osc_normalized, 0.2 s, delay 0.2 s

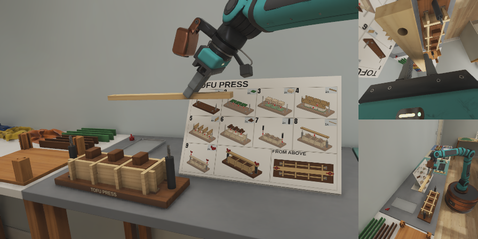R 673 564 1103, 13 64 -76, -98 20 0, 29. Base. Camera -2 407 1185, 94 27 -22, 26 -96 -7

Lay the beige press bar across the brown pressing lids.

[-0.124, 0.241, -0.100, 0.001, -0.001, -0.017, 0.65, 0.000, 0.000, 0.000]
